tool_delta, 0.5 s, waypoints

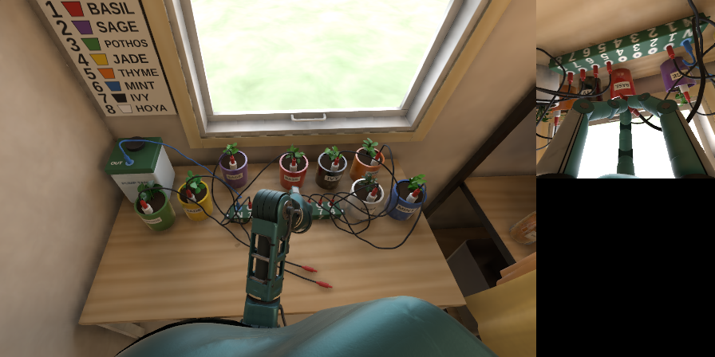R 61 627 410, 0 68 73, -73 -50 46, 2, tips 0 -5 145, 11 6 150, -9 5 150. Base. Head -40 52. Camera 795, 0 78 62, 100 0 0

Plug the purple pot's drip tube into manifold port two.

R551545567487514561523t500500500i464481466m536480465 B500500500 E500500
